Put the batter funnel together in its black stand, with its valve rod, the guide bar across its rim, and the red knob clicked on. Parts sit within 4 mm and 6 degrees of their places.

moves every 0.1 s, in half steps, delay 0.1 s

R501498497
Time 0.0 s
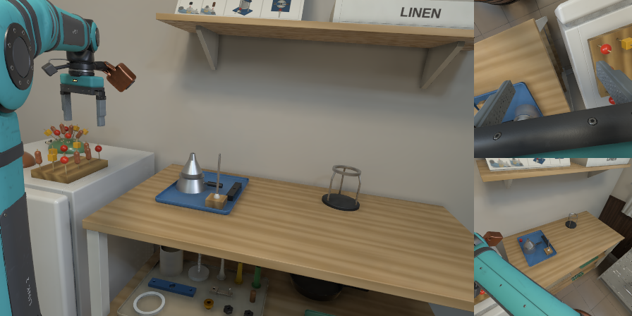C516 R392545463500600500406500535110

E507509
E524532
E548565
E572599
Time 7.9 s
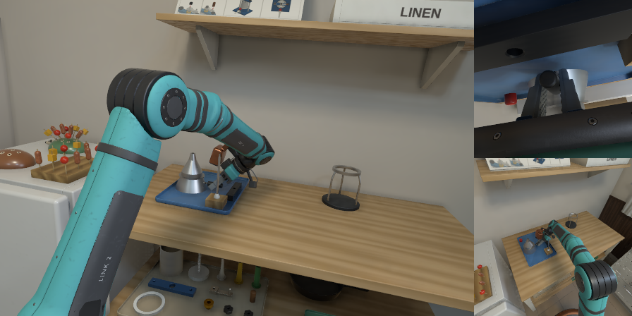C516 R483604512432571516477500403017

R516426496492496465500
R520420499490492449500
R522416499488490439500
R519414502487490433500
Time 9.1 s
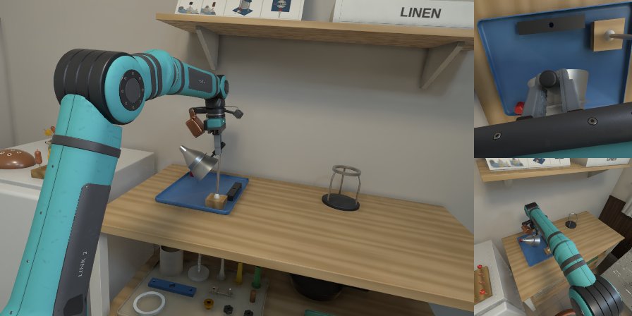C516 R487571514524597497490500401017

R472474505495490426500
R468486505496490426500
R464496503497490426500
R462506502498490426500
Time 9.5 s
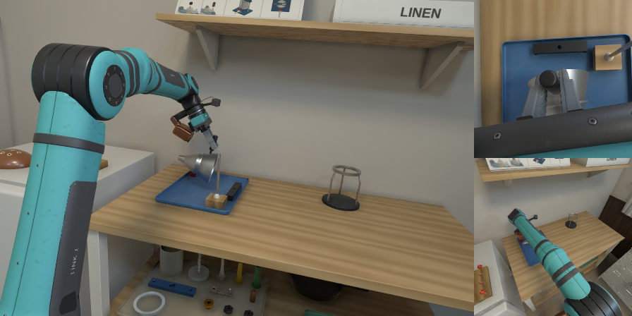C516 R483568515561579497495500400017

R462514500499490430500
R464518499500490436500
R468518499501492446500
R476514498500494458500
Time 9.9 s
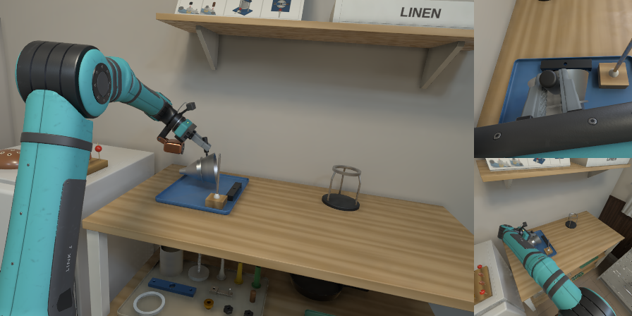C516 R477570515586551500500500400017

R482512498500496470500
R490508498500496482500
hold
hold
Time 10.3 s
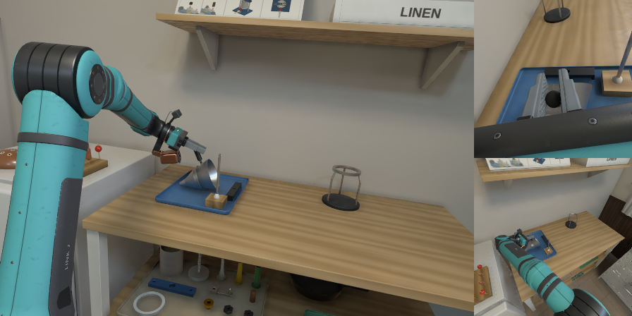C516 R474572515593536502502500400017

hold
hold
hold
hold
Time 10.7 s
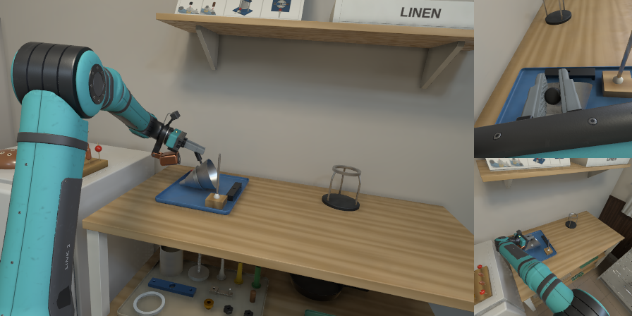C516 R474573515594535503503500400017

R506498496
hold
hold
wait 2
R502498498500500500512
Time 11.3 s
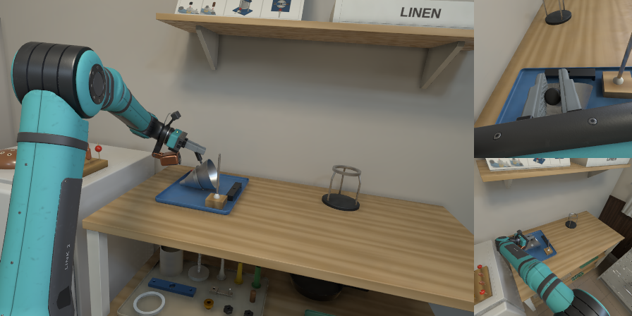C516 R474573515594535503503500400017

hold
hold
hold
R498500498502504504500
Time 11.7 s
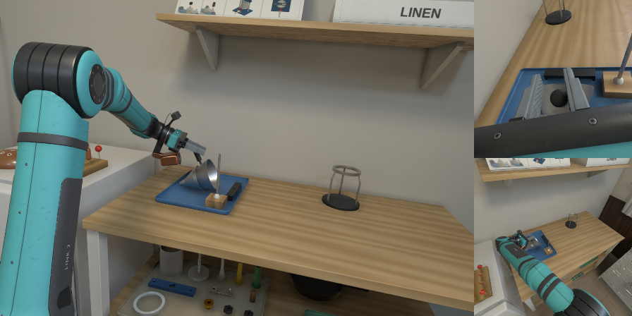C516 R475573515594535503503500400029

R494506498502508514500
R490514500501514526500
R486522500502520540500
R484524500502520556500
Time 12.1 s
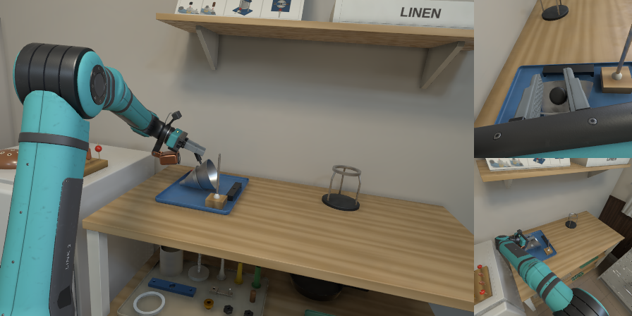C516 R474574515590543498498500400029

R484522501505516572500
R486516499508510584500
R488510499509506594500
R486506501510502597500
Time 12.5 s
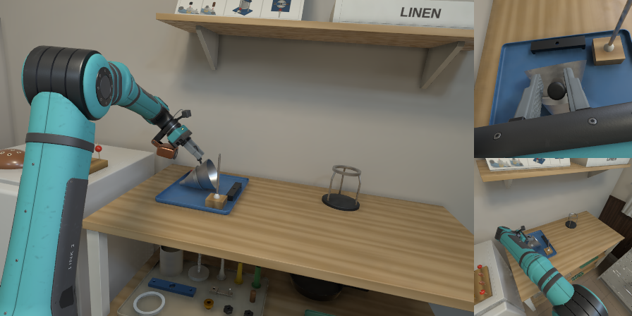C516 R471578516568573492489500401029

R486502502511500599500
R484500502513500597500
R486496502513500593500
R488494501512500583500
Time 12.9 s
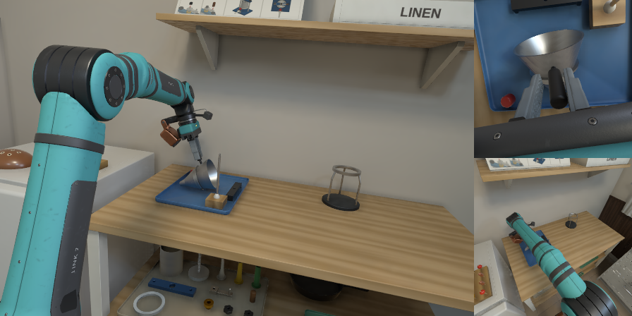C516 R469580516521598497489499401029

R490494501510500571500
R492494499509500557500
R494494499505500544500
R496496498503500530500
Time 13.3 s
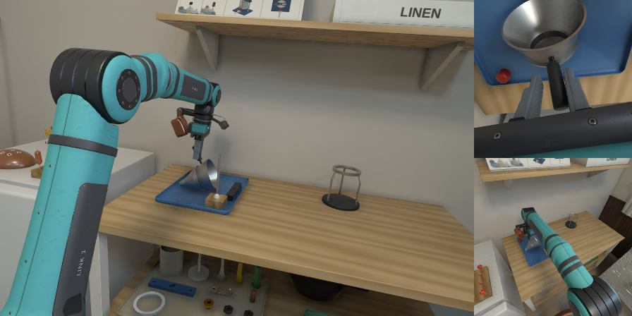C516 R467579516483599502489500401029

hold
hold
hold
hold
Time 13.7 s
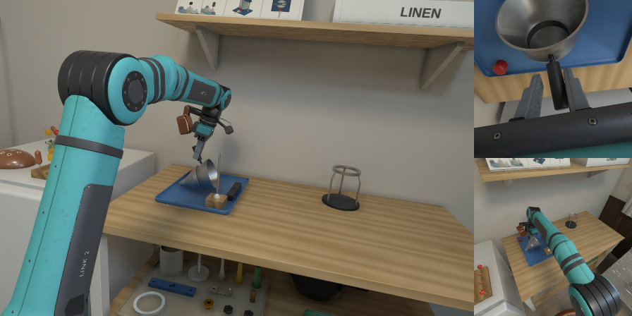C516 R467579517474596503489500401029

hold
hold
hold
R498498496
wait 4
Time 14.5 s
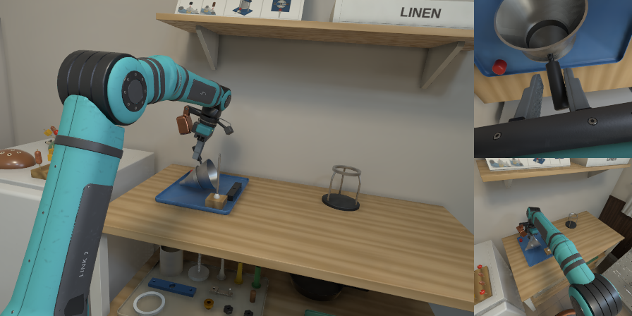C516 R466579516474596503489500401029

R500496498500500500471
hold
hold
hold
R500486498
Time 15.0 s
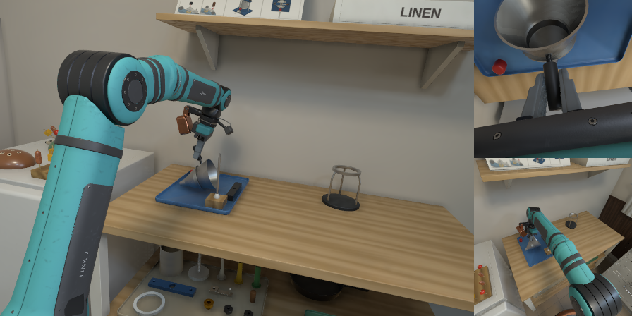C516 R466579516474596503489500401017

R504460498500498498500
R518436496499494490500
R543424491500488478500
R575424488499482466500
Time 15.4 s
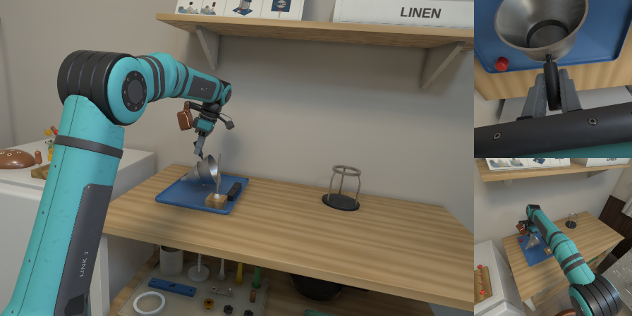C516 R469572516478598502491500400017

R607426485499480460500
R629430484499478458500
R644434484501478460500
R650440482502480462500
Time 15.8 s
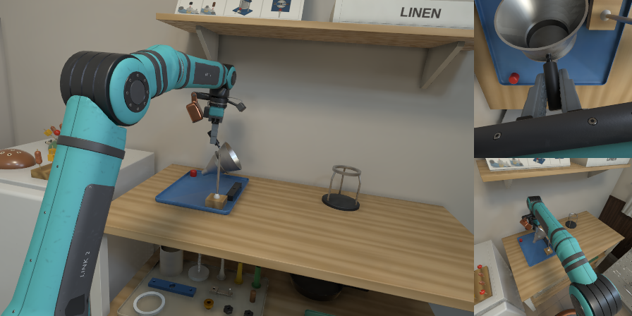C516 R487561514499600500503500400017

R653444481503480462500
R655448479504482462500
R654450479505482464500
R655452479504482464500
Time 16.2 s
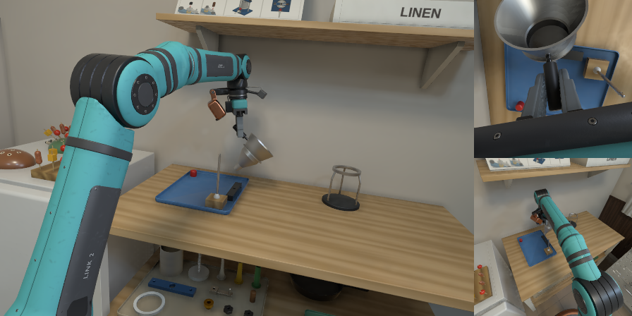C516 R511553511518598503513501401017

R656454479505482464500
R657458479506482464500
R657462477509482465500
R656464478509482467500
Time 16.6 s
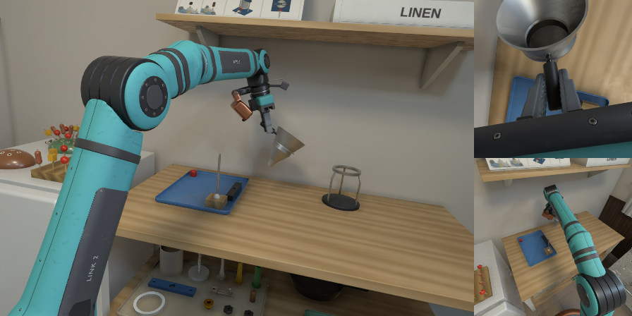C516 R536547508535593509523500403017

R655468478510482467500
R657472478509482465500
R657478477510482465500
R657484477512482464500
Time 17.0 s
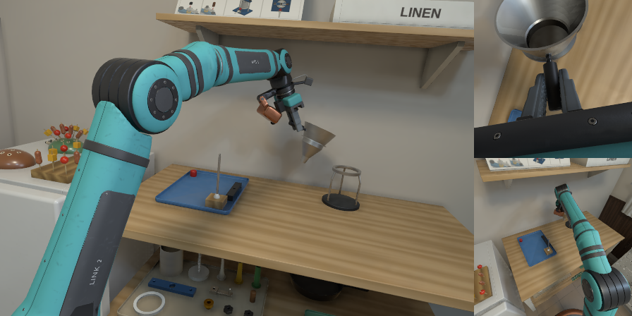C516 R561543505550585517533500406017

R655492475514480465500
R643502477515480465500
R621514478515482467500
R593524482513484471500
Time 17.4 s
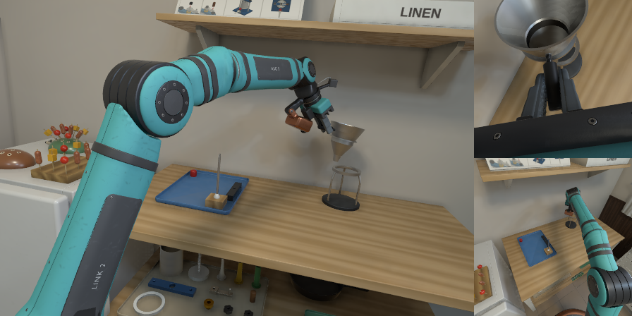C516 R584543502561573529543500410017

R562526485511488477500
R537522489508492484500
R517512493
R506504497503498495500
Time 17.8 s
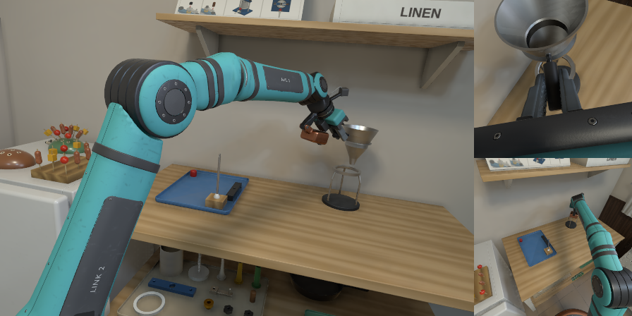C516 R592547500566565536548500412017

hold
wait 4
R496494500
R494492499
hold
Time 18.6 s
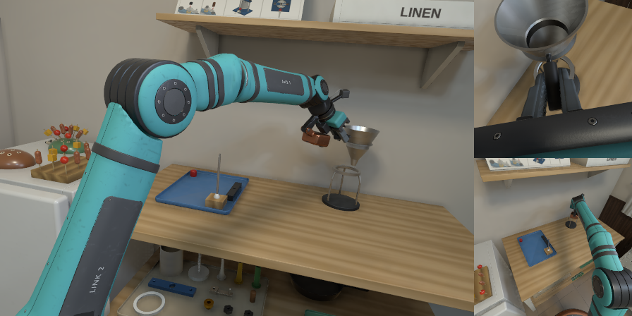C516 R593548500567565537548500412017

hold
hold
hold
R479502497500500496500
R462512495
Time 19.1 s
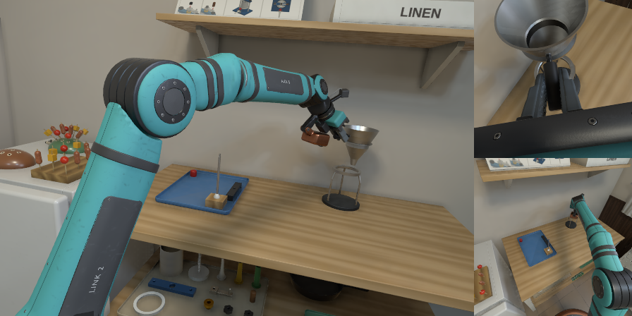C516 R592548500567565537548500412017

R459536496498500495500
R472562496
R487580500
R496582500
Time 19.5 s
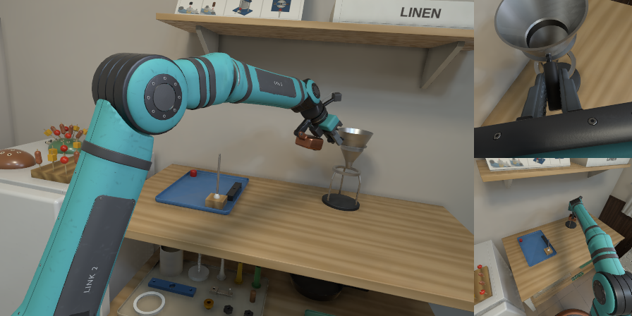C516 R587554500568564536548498412017

R496566498
R496554498
R496544498
R496540498
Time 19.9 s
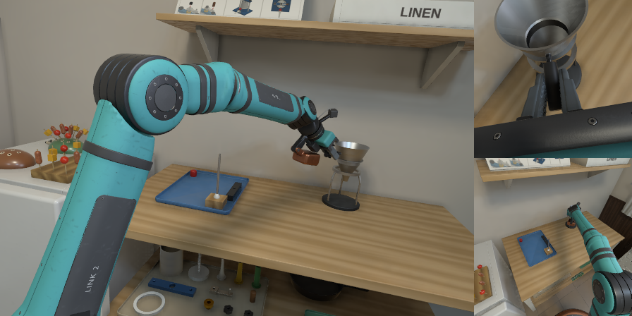C516 R587566500568564536548498412017

R496536498
R496532498
R498520499
hold
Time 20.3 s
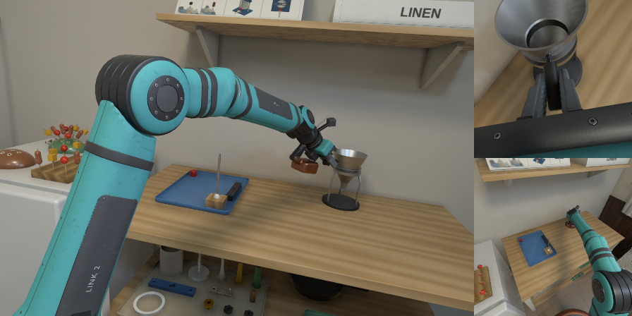C516 R587572500568564536548498412017

hold
hold
hold
R496496498501500498515
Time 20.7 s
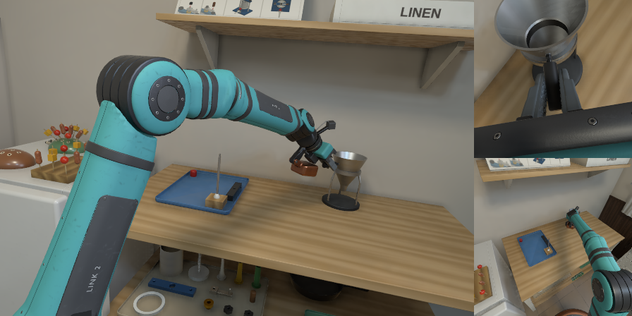C516 R587573500568564536548498412017

hold
hold
hold
hold
hold
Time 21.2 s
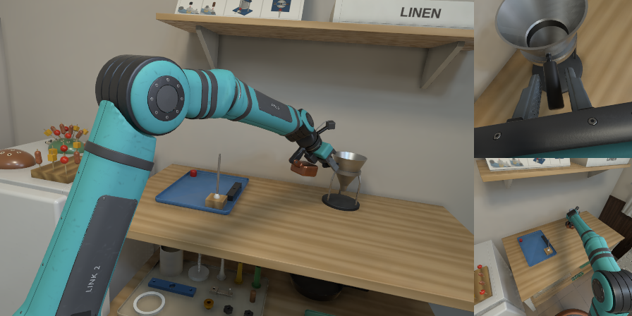C516 R587573500568563536548498412032

R481480489
R460462481502502501500
R443446471511508506500
R437442470523518512500
R433448473537530520500
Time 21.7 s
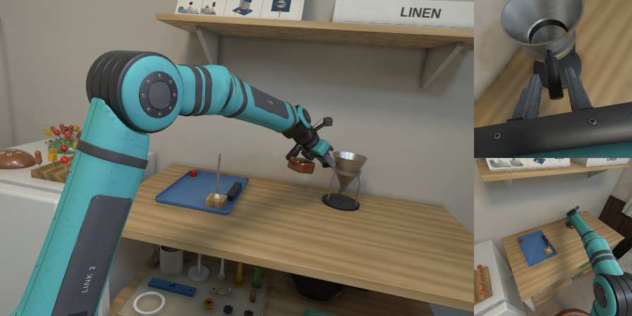C516 R582568497568563536546501411032

R428454478547538526500
R418458479556546532500
R406458477559550535503
R397460475562552538500
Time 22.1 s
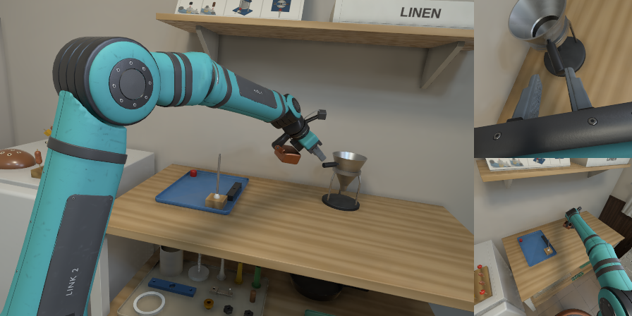C516 R570561493567563539525530408032

R389462473563552539500
R383464473564554539500
R377466472565554540500
R374468474563554539500
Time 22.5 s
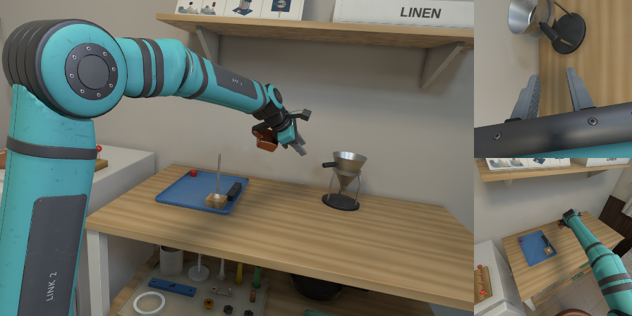C516 R553555489566563541489562422035

R374472471563554540500
R373476472562552541500
R372478471563552543503
R371480472561552543500
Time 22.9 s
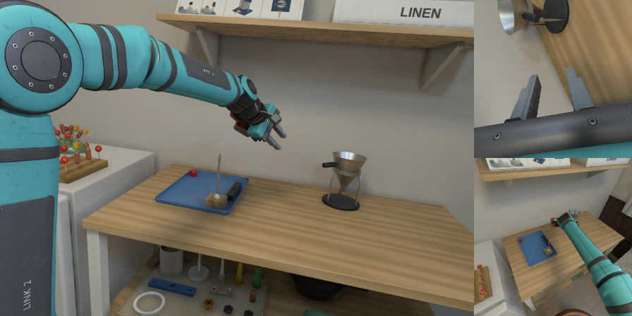C516 R533551485564563544455577455035

R372484473561554545500
R374490473561554544500
R376496475561554546500
R380502476561552545500
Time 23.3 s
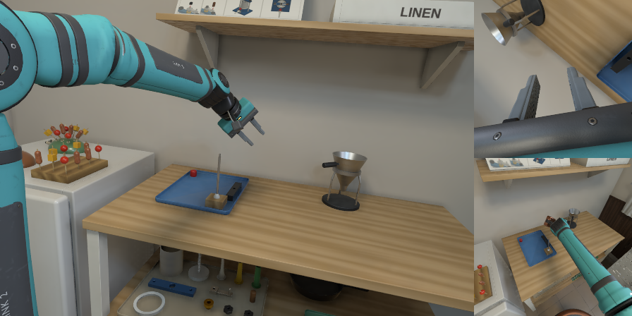C516 R513549481563563546430572498038

R383508478560552545500
R392520480560552546500
R402530483557552547500
R421540489555548546500
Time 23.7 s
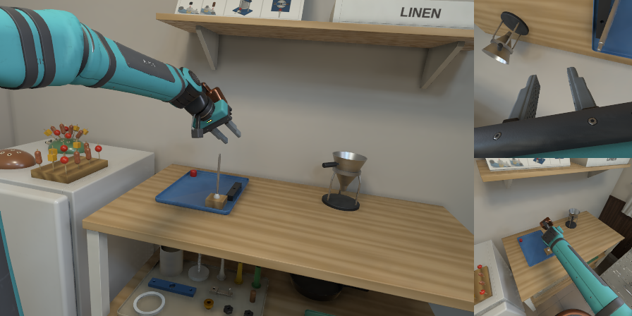C516 R495551478561562549421546540038

R439548493550544543500
R459548496543538536500
R474546500536532530500
R487538501527524525500
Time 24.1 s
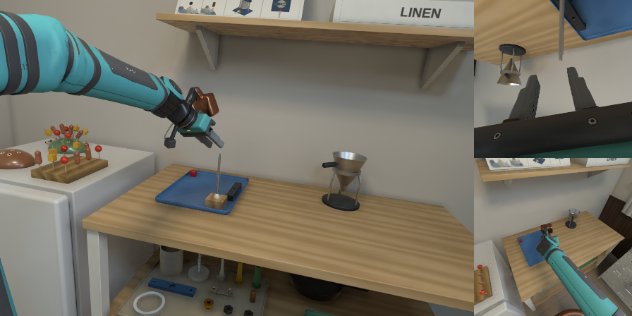C516 R485559477559562552427514567038

R493528501519518517500
hold
hold
hold
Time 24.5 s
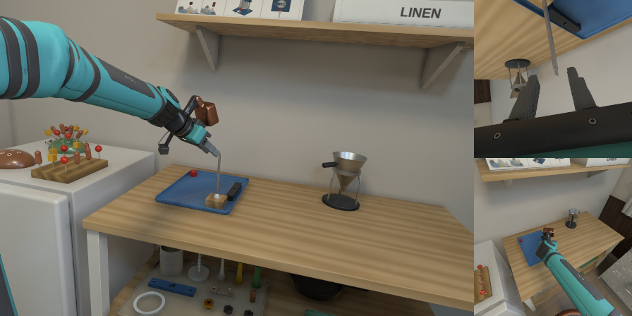C516 R484563477559562552433501574038

hold
R500498497
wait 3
R501498499
R501500499
hold
hold
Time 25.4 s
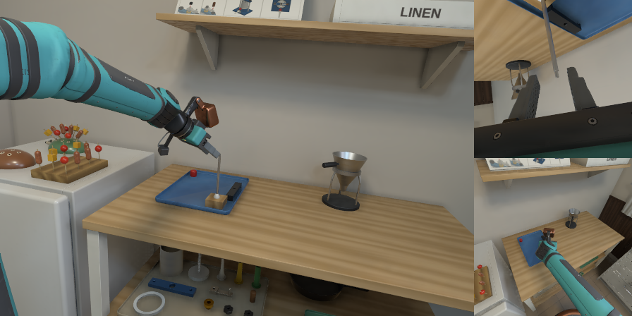C516 R484564477559562552433500575038

hold
R512516511500500500492
R524532524501500501487
R533544535
R533542535500502500497
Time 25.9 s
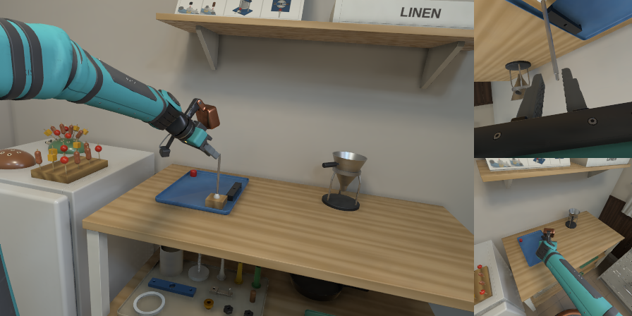C516 R486567480558562552433500575025

R530536529
R527530524
R521520516
hold
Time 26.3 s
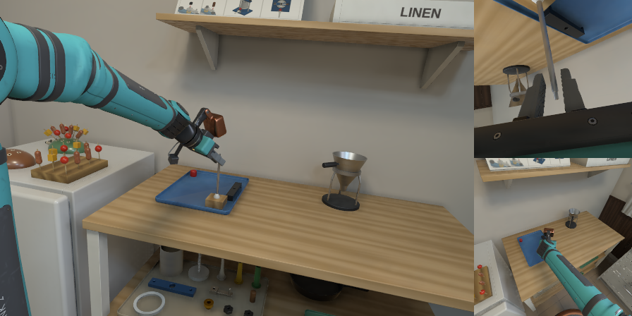C516 R491573485559562552434500575022

hold
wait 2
R498498499502500501478
hold
hold
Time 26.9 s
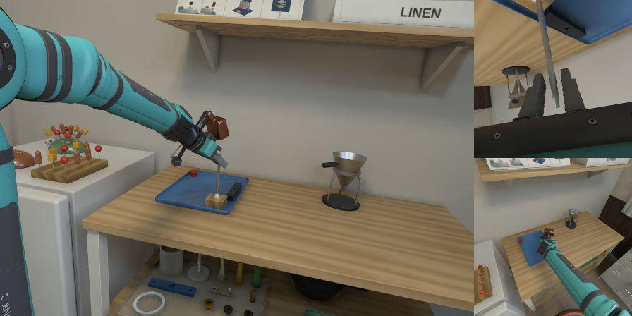C516 R492574485559562552434500575022

hold
hold
hold
hold
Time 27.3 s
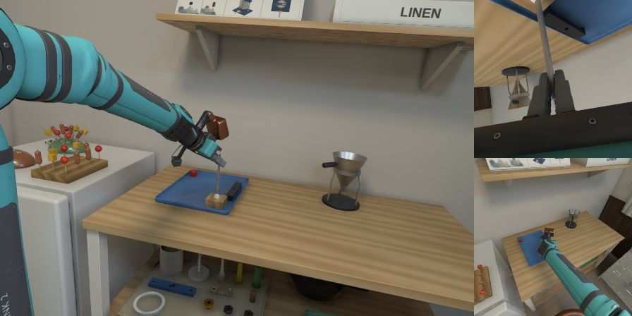C516 R492574485559562552434499575007

hold
R500484497
R500460497
R506434500500498500500
R514414502501494498500
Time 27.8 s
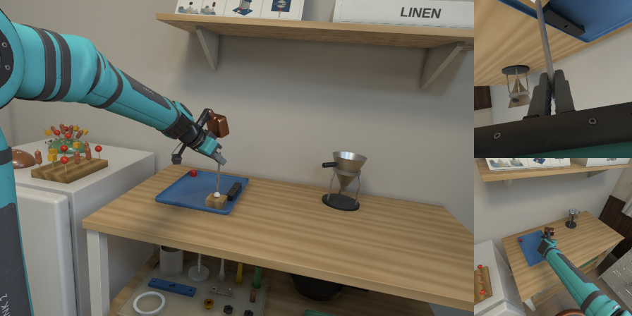C516 R492570485559562552434499575007

R536406508501490499500
R563406514501486499500
R590410521500484500500
R608418523500484500500
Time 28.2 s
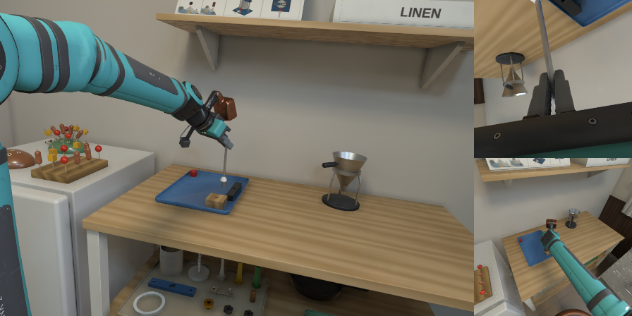C516 R500556487555562556429500571007

R619426526501484499500
R622432527501484499500
R625436527501484499500
R627440527502486499500
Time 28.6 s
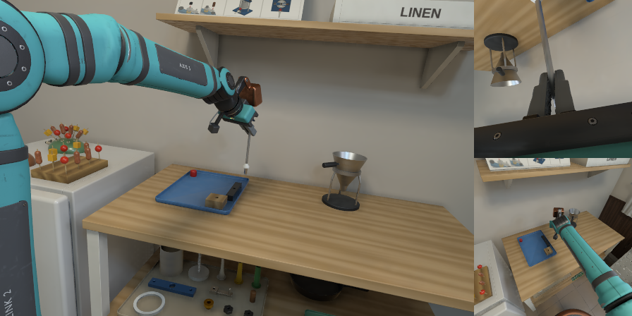C516 R519545492550562560423499564007

R628442526502486499500
R629446528502486499500
R629448527502486499500
R629450527502486499500
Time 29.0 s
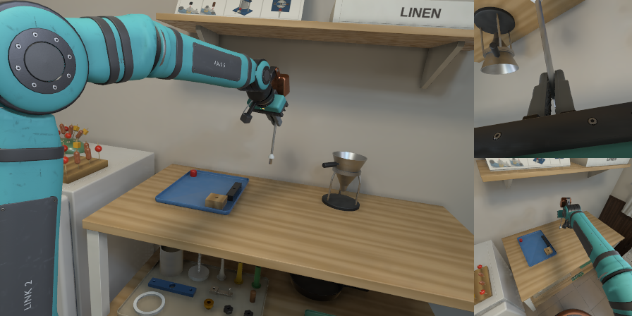C516 R540536497545562564418499558007

R630452528502486499500
R630454528500486500500
R631458529500486500500
R631460529501486497500
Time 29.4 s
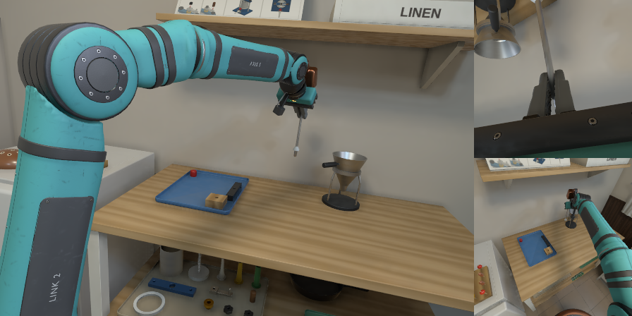C516 R561530502539563567414499551007

R631462529501486497500
R631464529502486499500
R632470529502486499500
R633476531502484499500
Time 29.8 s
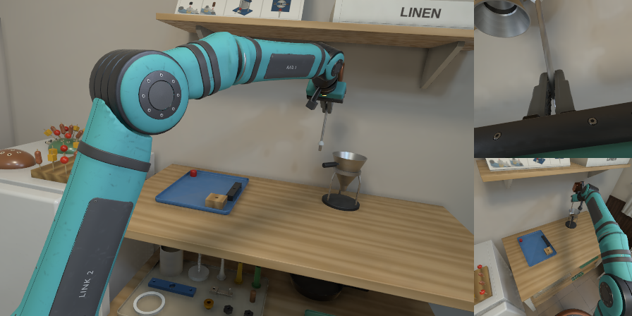C516 R582524507534563570410499544007

R626484529502484499500
R616496526502484499500
R592508521502486499500
R564516515500488500500
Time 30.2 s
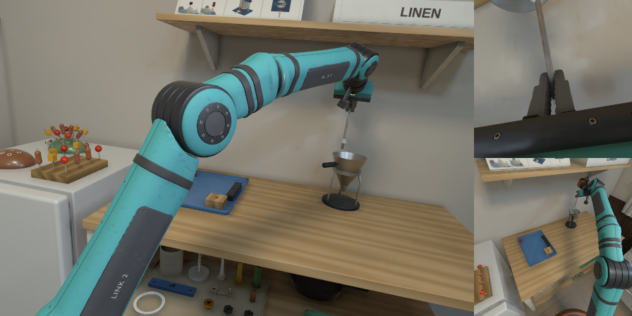C516 R602524511528562573407499536007

R538516509500490500500
hold
hold
hold
